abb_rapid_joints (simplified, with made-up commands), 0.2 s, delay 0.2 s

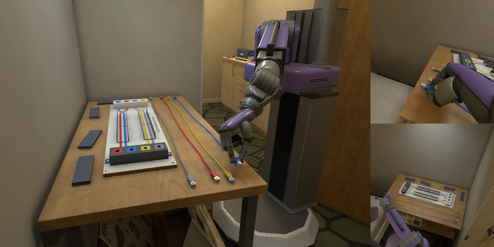R joints -45 76 55 -30 -37 85, 553 448 40, 11 46 -88, 97 -22 0, 0, tips 16 42 121, 16 64 123, 7 34 77, -8 29 65, -17 31 57. Torso joints 689. Base. Camera 912 916 349, -38 -86 -35, -91 41 0
MoveAbsJ [-44.7,76.2,55.5,-30.1,-37.5,85.0], v10, fine, tool0;
g_MoveTo 0.0;
Set_thumb [16.3,42.2,121.3];
Set_index [16.4,64.2,122.6];
Set_middle [6.6,33.9,77.3];
Set_ring [-7.8,28.7,64.9];
Set_little [-16.9,30.8,56.8];
Set_torso [689.5];
Set_base [0.0,0.0,0.0];

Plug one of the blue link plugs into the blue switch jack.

MoveAbsJ [-39.2,85.5,43.0,-20.9,-45.7,68.4], v300, fine, tool0;
Set_thumb [18.8,66.5,108.8];
Set_index [20.1,37.1,113.6];
Set_middle [6.6,32.6,71.5];
Set_ring [-8.0,28.8,63.1];
Set_little [-16.3,30.8,57.3];
